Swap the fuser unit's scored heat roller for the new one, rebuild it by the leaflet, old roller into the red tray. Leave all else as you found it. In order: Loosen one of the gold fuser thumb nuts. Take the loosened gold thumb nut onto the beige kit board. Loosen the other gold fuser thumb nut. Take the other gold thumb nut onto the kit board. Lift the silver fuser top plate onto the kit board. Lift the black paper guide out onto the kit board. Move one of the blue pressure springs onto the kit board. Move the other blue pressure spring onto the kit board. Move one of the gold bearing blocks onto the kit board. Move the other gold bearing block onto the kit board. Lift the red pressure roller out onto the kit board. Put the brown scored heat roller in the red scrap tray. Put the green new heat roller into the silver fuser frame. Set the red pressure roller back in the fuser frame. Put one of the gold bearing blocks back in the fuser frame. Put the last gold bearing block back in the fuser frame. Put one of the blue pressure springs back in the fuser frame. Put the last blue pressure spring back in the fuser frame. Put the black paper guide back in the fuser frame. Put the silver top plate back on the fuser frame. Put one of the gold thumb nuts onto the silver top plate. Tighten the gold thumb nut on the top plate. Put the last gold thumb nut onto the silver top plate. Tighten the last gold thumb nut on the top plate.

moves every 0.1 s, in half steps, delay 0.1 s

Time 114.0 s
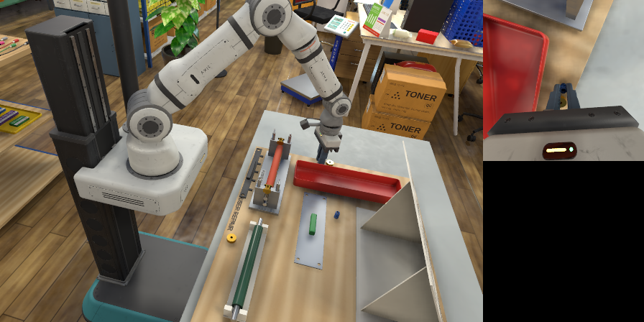C539 R582681477500600500485500599012e520554461

hold
hold
R500500500
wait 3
R500500500500500500513
hold
hold
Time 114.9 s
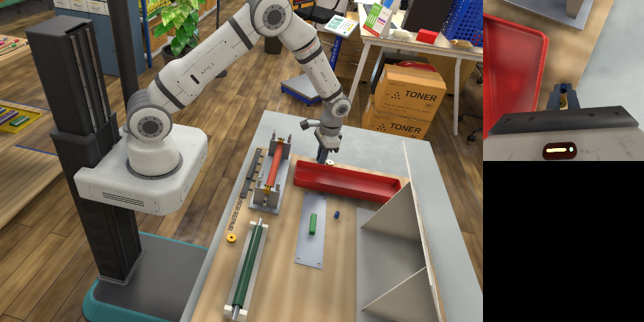C539 R582681477500600500485500599012e520554461

hold
R500494500
R500480500
R497458500500502500500
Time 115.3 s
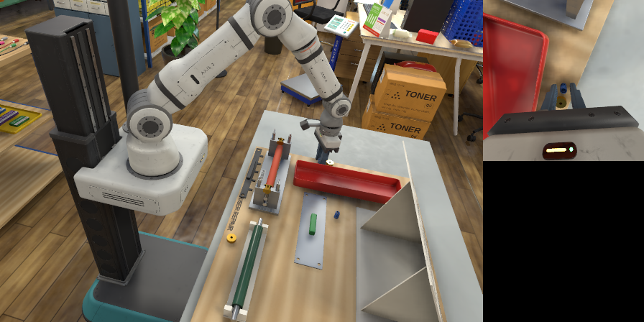C539 R582680477500600500485500599025e520554461

R494430500500504500500
R484412502500506500508
R470408502500510500500
R451414503500516500500
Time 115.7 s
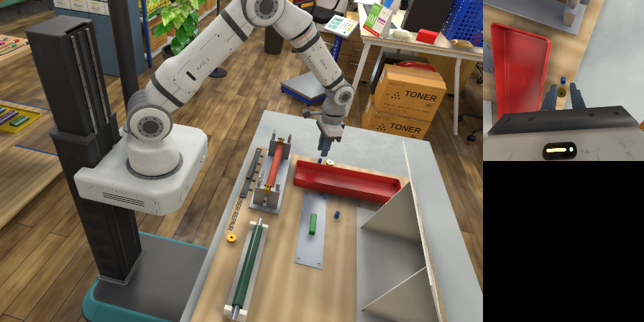C539 R580665477500600500488500599029e510544459

R434426504500520500500
R418444505500522500500
R408462507501524501500
R404480506500526503500
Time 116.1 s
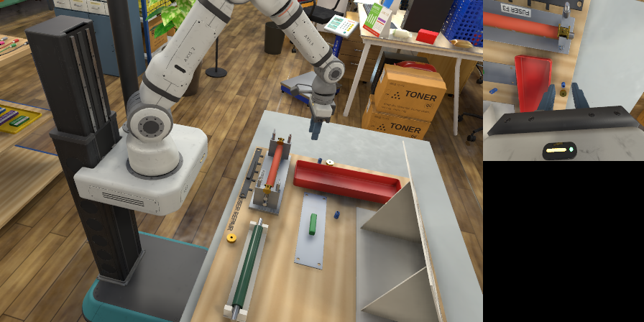C539 R568652478501600500501500600033e497535458

R404502506500526503500
R418520505500524500500
R445530503500518500500
R472528501500512503500
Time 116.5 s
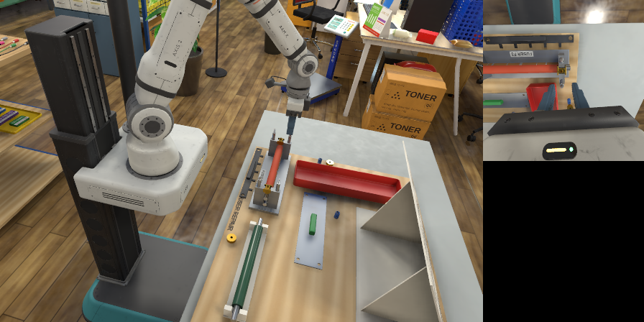C539 R547652480501600500521500598033e484529457

R490516502
hold
R500500500
hold
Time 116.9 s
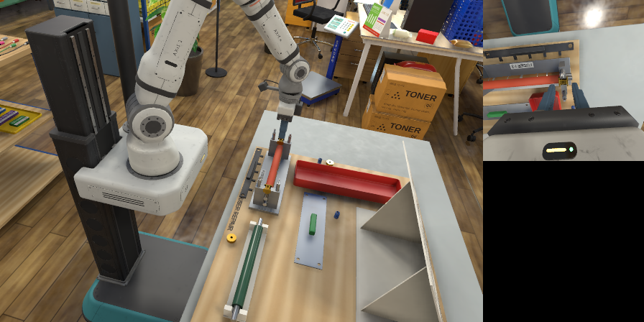C539 R545655480500600500524500597033e485529457

hold
R500514500
R500530500
R500540500
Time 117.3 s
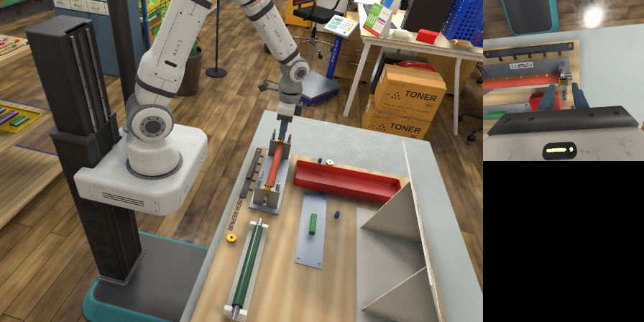C539 R545656480500600500524500597033e486529457

R500536500
R499524499
R500512500
hold
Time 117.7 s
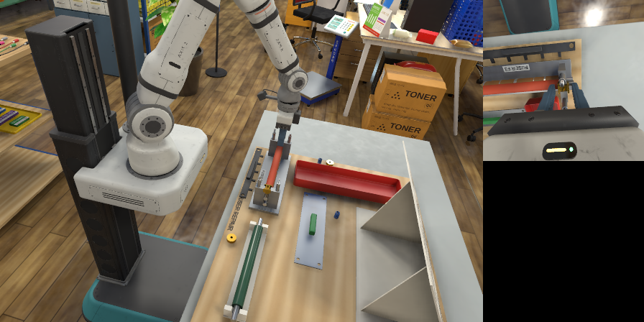C539 R545663480499600500524500597033e490532459

hold
R500500500501500499484
hold
hold
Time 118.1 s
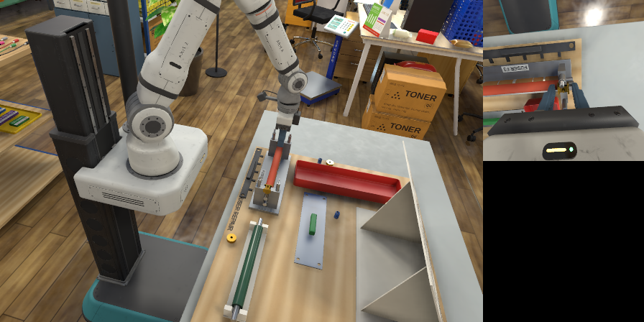C539 R545664480500600500524500597033e491532459

hold
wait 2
R500496500500500500494
R500482500
R500462500
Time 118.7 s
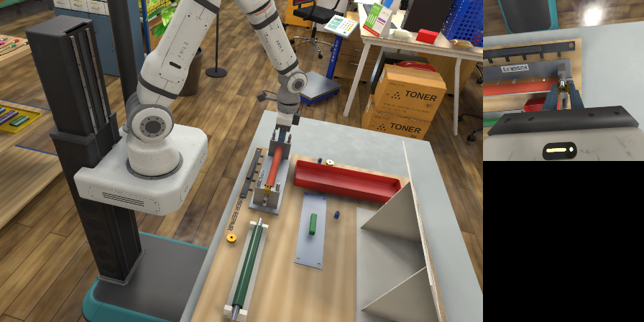C539 R545663480500600501524499597021e490532459

R499442499
R501430496
R512440481
R527458462
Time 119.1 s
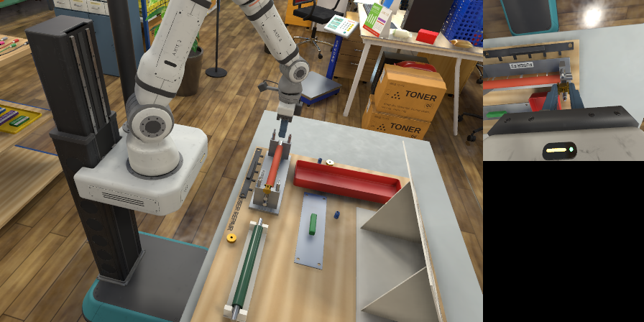C539 R545651479500600501524499597021e482528455

R545484441499500501500
R557500425
R561516417
R562526416499500499500
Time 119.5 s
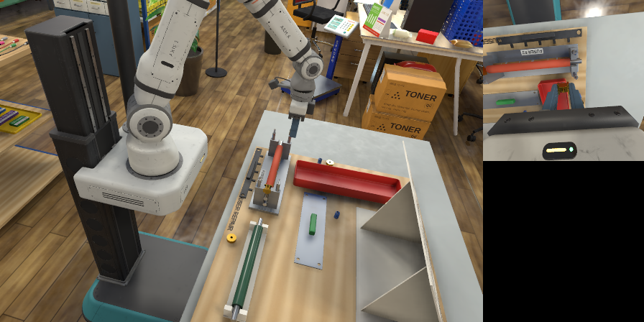C539 R555649466499600501524500597021e488529450

R561532417
R560538419
R558542420
R557546422
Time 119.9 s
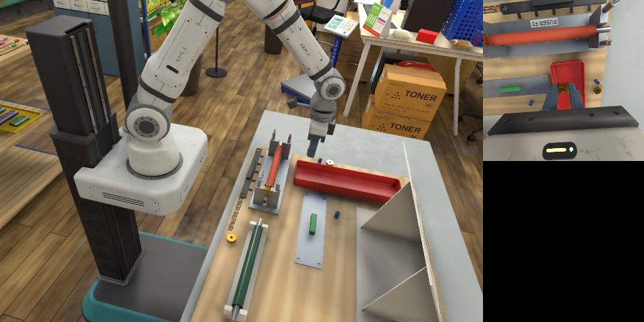C539 R566654451499600501524500597021e497534446

R556552426
R553558429
R546566436
R537570449
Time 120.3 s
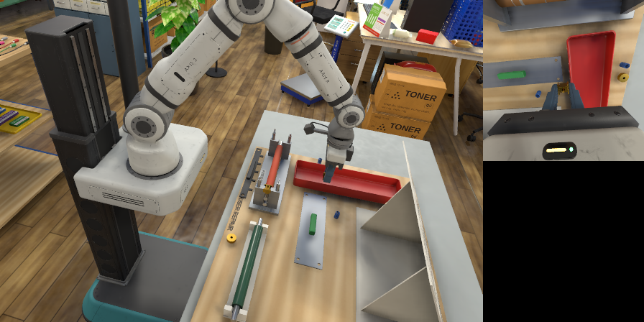C539 R577665435499600501524500597021e510543439

R522562471
R510550490
R501532499
R500518500
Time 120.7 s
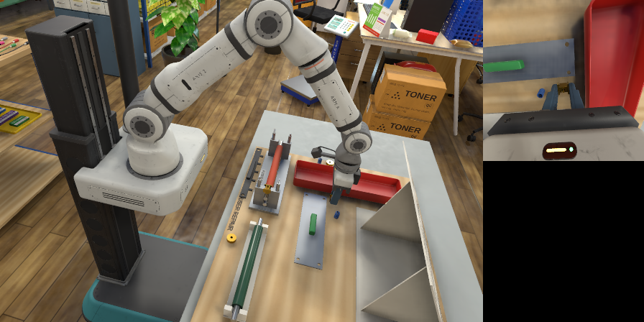C539 R583679428500600500524500597021e520553435

R500506500
hold
hold
R500500500
hold
